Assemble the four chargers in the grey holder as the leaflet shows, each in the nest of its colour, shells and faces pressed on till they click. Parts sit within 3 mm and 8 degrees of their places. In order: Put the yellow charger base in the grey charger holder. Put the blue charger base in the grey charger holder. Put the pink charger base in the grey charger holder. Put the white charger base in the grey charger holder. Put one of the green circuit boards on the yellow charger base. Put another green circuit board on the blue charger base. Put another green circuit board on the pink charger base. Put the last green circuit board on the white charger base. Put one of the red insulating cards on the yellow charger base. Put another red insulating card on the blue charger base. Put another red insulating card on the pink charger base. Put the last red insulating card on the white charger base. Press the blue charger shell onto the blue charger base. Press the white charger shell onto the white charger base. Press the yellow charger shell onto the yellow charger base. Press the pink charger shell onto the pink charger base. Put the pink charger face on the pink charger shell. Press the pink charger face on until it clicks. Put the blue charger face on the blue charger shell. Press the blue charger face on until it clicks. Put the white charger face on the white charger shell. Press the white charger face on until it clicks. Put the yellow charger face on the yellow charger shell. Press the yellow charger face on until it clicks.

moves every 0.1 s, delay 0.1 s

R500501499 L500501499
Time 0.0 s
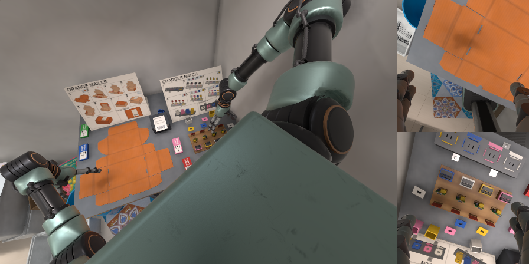C560 R529665362500600500428500430126t500425646i512574647m488574647e566537353 L371664280500600500572500570126t500575645i512426647m488426647e426620224

R500503499e500503500 L500503499
R500510499e501510500 L500510499e500510500
R500519499e501518500 L501519499e500518500
R501525499e499523500 L501525499e500523500
R500525499e499523500 L501525499e500523500
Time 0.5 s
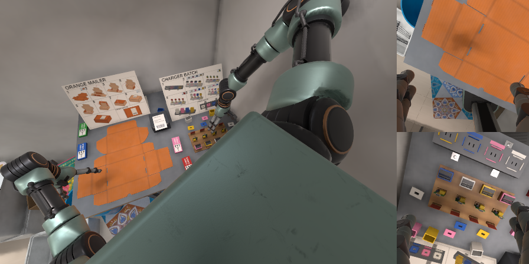C560 R529665362500600500428500430126t500425646i512574647m488574647e565535353 L371665280500600500572500570126t500575645i512426647m488426647e426618224

R500521499e504522499 L500521499e500522500
R500514499e505516498 L500513499e500515500
Re504507499
hold
hold
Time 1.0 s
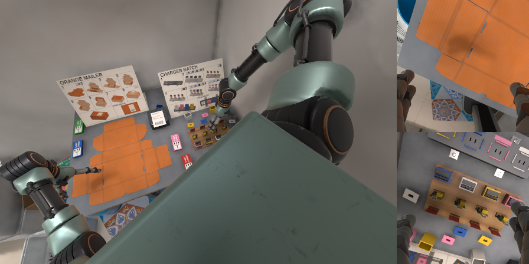C560 R529664362500600500429500430126t500425646i512574647m488574647e567537353 L371664280500600500572500570126t500575645i512426647m488426647e426620224

hold
hold
R490502498500508500500t500507500i500493500m500493500
R478504498500517501500t500512500i500488500m500488500 L501501499
R464506498500526501500t500511500i500489500m500489500
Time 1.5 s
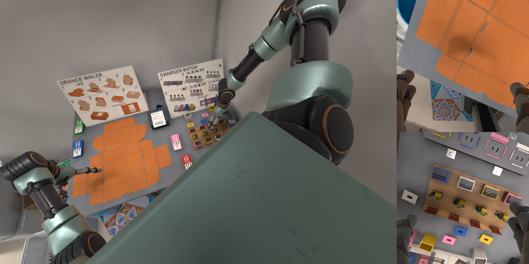C560 R526665362500600500424500436123t500429646i512569647m488569647e563536354 L371664280500600500572500570126t500575645i512426647m488426647e425620224

R457507497500531501500t500509499i500490499m500490499
R466505497500525501500t500507500i500489500m500489500
R485502497t500506500i500489500m500489500
R499500498500503502500t500506500i500488500m500488500
Rt500507500i500489500m500489500
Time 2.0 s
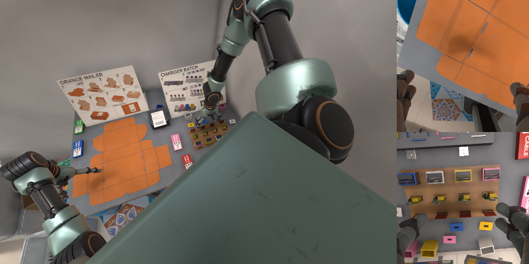C560 R513667361499600500406499466091t500443646i512552647m488552647e535532356 L372664280500600500572500570126t500575645i512426647m488426647e427620224

Rt500507500i500489500m500489500
Rt500508500i500488500m500488500
Rt500509500i500495500m500495500
Rt500509500i500495500m500495500
Rt500509500i500497500m500497500
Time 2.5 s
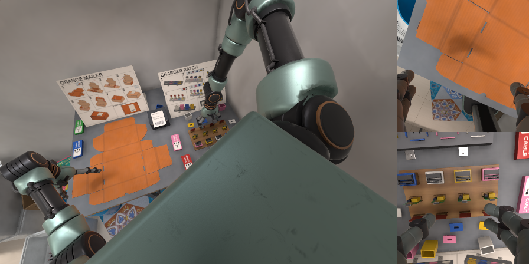C560 R512667361498600500406498466066t500455646i512537647m488537647e535532356 L371664280500600500572500570126t500575645i512426647m488426647e426620224

R502501498t500509500
Rt500507499i500492499m500492499
Rt500502500i500499500m500499500
Rt500501500
hold
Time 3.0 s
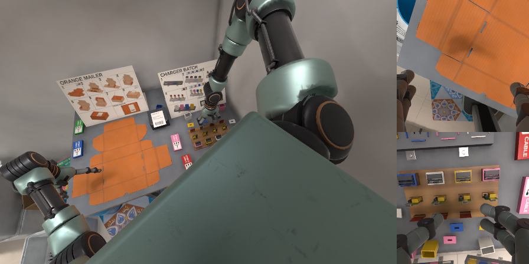C560 R513667360498600500406498466052t500464646i512533647m488533647e535532357 L371664280500600500572500570126t500575645i512426647m488426647e426620224

B501504498
B502515494
B504530488
B507545482
B509555478
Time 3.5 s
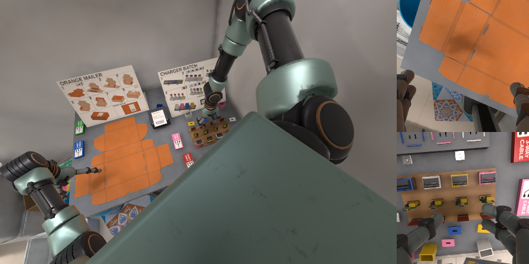C560 R512667360497600499406497466052t500465646i512534647m488534647e534532357 L370664279500600499572501570126t500575645i512426647m488426647e426620223

B509558477
B508556478
B508551480
B506539484
B504523490
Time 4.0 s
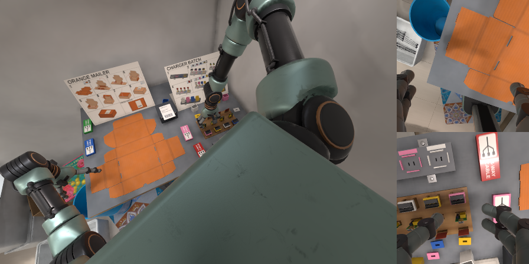C560 R513667361498600500406498466052t500465646i512534647m488534647e537532358 L371664280500600500572500570126t500575645i512426647m488426647e428620225

hold
hold
hold
hold
hold
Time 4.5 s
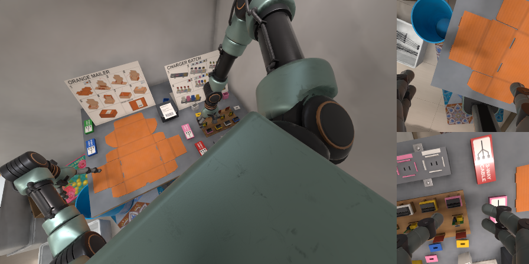C560 R512667360498600500406498466052t500465646i512534647m488534647e534532356 L371664280500600500572500570126t500575645i512426647m488426647e425620223

hold
hold
hold
hold
hold
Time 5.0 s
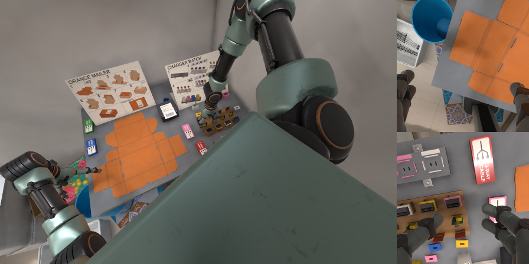C560 R513667360498600500406498466052t500465646i512534647m488534647e535532356 L371664280500600500572500570126t500575645i512426647m488426647e426620224

hold
R500500499
R502499501501501500500
R504498505501503500500
R506497507502504500500
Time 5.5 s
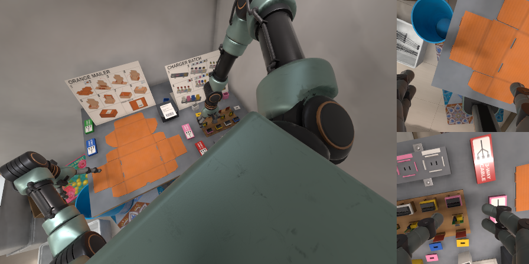C560 R513666361498600500406498467052t500465646i512534647m488534647e536532357 L371664280500600500572500570126t500575645i512426647m488426647e426620224

R508495510502506500500
R510493513503507499500
R513493515503508499500
R515492516504510500500
R517491517504512500500
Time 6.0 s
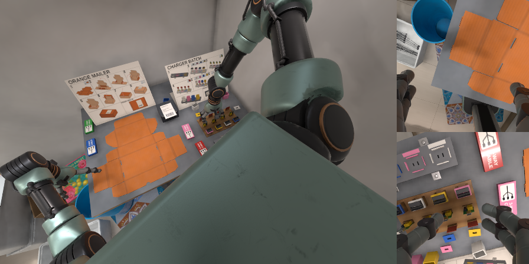C560 R518663368499600505402500479052t500465646i512534647m488534647e545531356 L371664280500600500572500570126t500575645i512426647m488426647e426620224

R518491518504513500500
R520491518504514499500
R521492517504515500500
R521493516504516500500
R522495514504516501500
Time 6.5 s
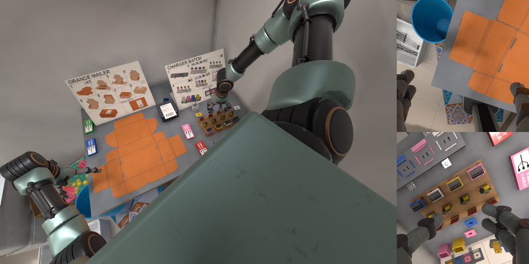C560 R528658378501599512400500503052t500465646i512534647m488534647e564533353 L371664280500600500572500570126t500575645i512426647m488426647e426620224

R522497513504517501500
R521499510503518501500
R519501508503518501500
R517504505502518502500
R515506503501518503500
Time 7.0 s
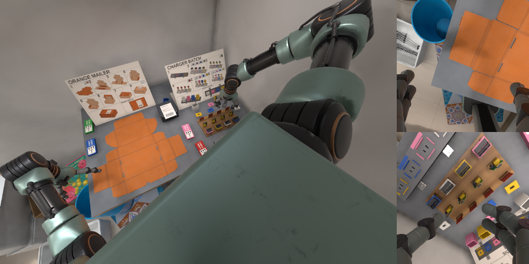C560 R538658384503599517406497534052t500465646i512534647m488534647e583543345 L371664280500600500572500570126t500575645i512426647m488426647e426620224

R513509500501518503500e527540477
R510511497500518503500e521541478
R506513494499517502500e515541479
R501514493498516502500e509540480
R497515492498516503500e505540481
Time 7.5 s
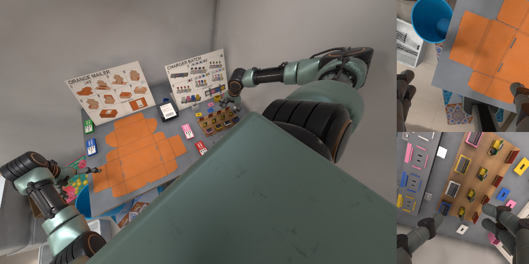C560 R543663383503599515421493562052t500465646i512534647m488534647e595563334 L371664280500600500572500570126t500575645i512426647m488426647e425619224

R495515491498515503500
R493516490498514503500
R491516490497513503500
R489514490497512502500
R488513491497510502500
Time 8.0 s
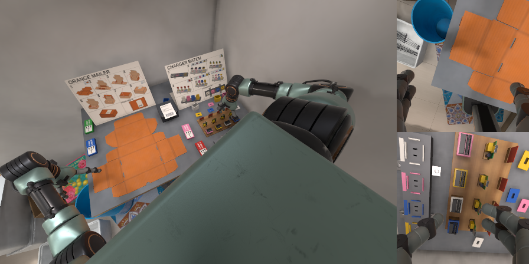C560 R540670379501600509440493580052t500465646i512534647m488534647e595583325 L371664280500600500572500570126t500575645i512426647m488426647e426620224

R488512491497509502500
R489511492498508502500
R490510492498507501500
R491508494498505501500
R492506495499504501500
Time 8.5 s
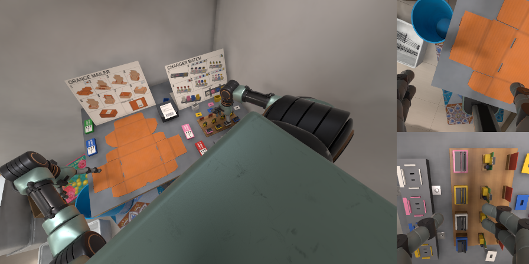C560 R533676375499600504453496588052t500465646i512534647m488534647e589598319 L371664280500600500572500570126t500575645i512426647m488426647e426620224

R495504496499503501500
R497502497
hold
hold
R500502499 L501501498
R500510499 L508505491
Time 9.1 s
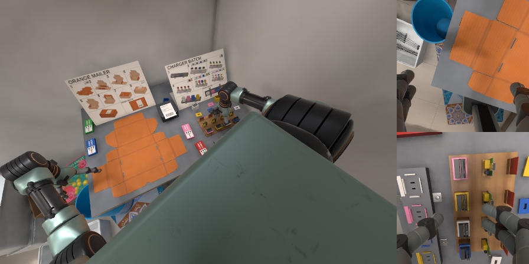C560 R532677374498600503456497590052t500465646i512534647m488534647e588600318 L371664280500600500572500570126t500575645i512426647m488426647e426620224

R501519499 L516509483
R501523499 L524511473
R501522499 L529511466
R501514499 L531509461
L532506459
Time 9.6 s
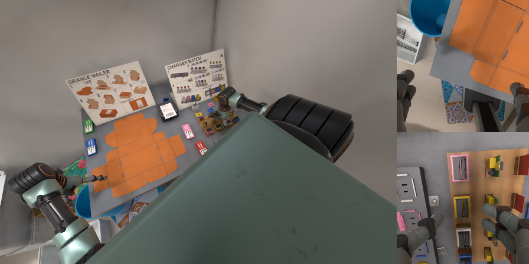C560 R532685374498600503455497589052t500465646i512534647m488534647e584606315 L380668271500600500572500570126t500575645i512426647m488426647e434626215

L532503458
L531502457
L531501457
L530501458
R500501500 L531502457
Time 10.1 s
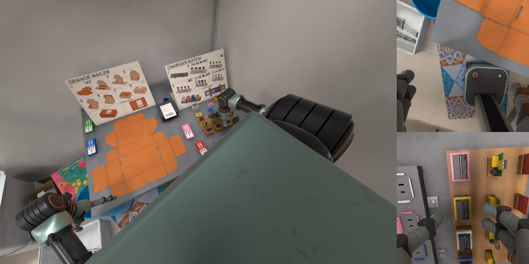C560 R532687374498600503455497589052t500465646i512534647m488534647e583607314 L396669250500600500572500570126t500575645i512426647m488426647e449630193

L531502458
L531501458
L529501461
L524501468
L518501475
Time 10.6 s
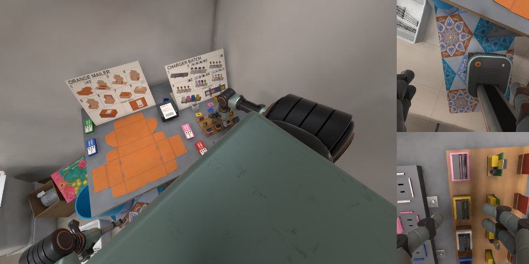C560 R532687374498600503456497589052t500465646i512534647m488534647e583607315 L412669229500600500572500570126t500575645i512426647m488426647e460625167

L509501487
hold
hold
hold
hold
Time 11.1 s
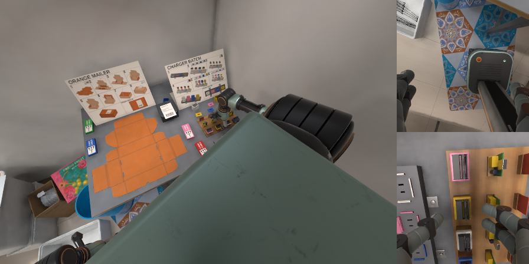C560 R532687374498600503456497589052t500465646i512534647m488534647e583607314 L417669222500600500572500570126t500575645i512426647m488426647e462621158

hold
L500502499
R500500501 L500503499
hold
hold
R500501499
